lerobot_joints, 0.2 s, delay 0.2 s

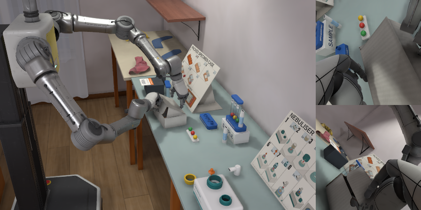R joints 31 40 -62 94 -29 -3 63, 622 -19 98, 49 42 -77, 31 74 60, 4, tips 16 34 133, 18 61 133, 7 48 74, -11 43 66. L joints 83 23 -101 67 85 -51 3, 739 51 82, -7 46 -88, -49 76 43, 49, tips 11 -6 134, 18 -93 136, 7 -47 80, -11 -44 71. Torso joints 796. Base. Camera 409 -1562 965, 12 87 -48, 99 -14 0
{"right_j1.pos": 31.4, "right_j2.pos": 40.2, "right_j3.pos": -62.2, "right_j4.pos": 94.5, "right_j5.pos": -29.1, "right_j6.pos": -2.8, "right_j7.pos": 63.3, "right_grip.pos": 4, "right_thumb_x.pos": 15.9, "right_thumb_y.pos": 34.1, "right_thumb_z.pos": 133.3, "right_index_x.pos": 17.8, "right_index_y.pos": 60.8, "right_index_z.pos": 132.7, "right_middle_x.pos": 7.2, "right_middle_y.pos": 47.5, "right_middle_z.pos": 74.2, "right_ring_x.pos": -10.7, "right_ring_y.pos": 43.4, "right_ring_z.pos": 66.3, "left_j1.pos": 83.2, "left_j2.pos": 22.8, "left_j3.pos": -100.8, "left_j4.pos": 66.9, "left_j5.pos": 84.9, "left_j6.pos": -50.7, "left_j7.pos": 3.0, "left_grip.pos": 47, "left_thumb_x.pos": 11.2, "left_thumb_y.pos": -5.6, "left_thumb_z.pos": 133.9, "left_index_x.pos": 17.7, "left_index_y.pos": -93.5, "left_index_z.pos": 135.8, "left_middle_x.pos": 6.7, "left_middle_y.pos": -47.4, "left_middle_z.pos": 80.4, "left_ring_x.pos": -10.6, "left_ring_y.pos": -43.5, "left_ring_z.pos": 70.9, "t1.pos": 795.8, "forward.pos": 0.0, "left.pos": 0.0, "turn_left.pos": 0.0}

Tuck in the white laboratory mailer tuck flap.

{"right_j1.pos": 50.7, "right_j2.pos": 46.3, "right_j3.pos": -84.1, "right_j4.pos": 98.1, "right_j5.pos": -22.6, "right_j6.pos": -14.0, "right_j7.pos": 70.7, "right_grip.pos": 15, "right_thumb_x.pos": 14.9, "right_thumb_y.pos": 30.1, "right_thumb_z.pos": 134.4, "right_index_x.pos": 15.1, "right_index_y.pos": 76.2, "right_index_z.pos": 136.3, "right_middle_x.pos": 6.2, "right_middle_y.pos": 48.5, "right_middle_z.pos": 78.2, "right_ring_x.pos": -10.7, "right_ring_y.pos": 43.4, "right_ring_z.pos": 71.3, "left_j1.pos": 83.2, "left_j2.pos": 22.9, "left_j3.pos": -101.0, "left_j4.pos": 67.4, "left_j5.pos": 84.6, "left_j6.pos": -50.6, "left_j7.pos": 3.0, "left_grip.pos": 45, "left_thumb_x.pos": 11.1, "left_thumb_y.pos": -5.9, "left_thumb_z.pos": 133.9, "left_index_x.pos": 18.8, "left_index_y.pos": -92.2, "left_index_z.pos": 135.7, "left_middle_x.pos": 6.7, "left_middle_y.pos": -47.5, "left_middle_z.pos": 79.7, "left_ring_x.pos": -10.7, "left_ring_y.pos": -43.6, "left_ring_z.pos": 70.6, "t1.pos": 797.4, "forward.pos": -0.1, "left.pos": 0.1, "turn_left.pos": 0.0}
